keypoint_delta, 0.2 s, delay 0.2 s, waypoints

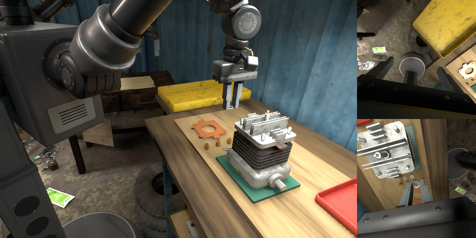R 146 244 533, 1 100 -1, -93 0 -36, 18. L -148 195 1024, 0 100 0, 80 0 -61, 110. Camera 1297, 0 48 88, 100 0 0

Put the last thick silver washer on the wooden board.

R483527533481500496514500509 L501500500500500501499500500
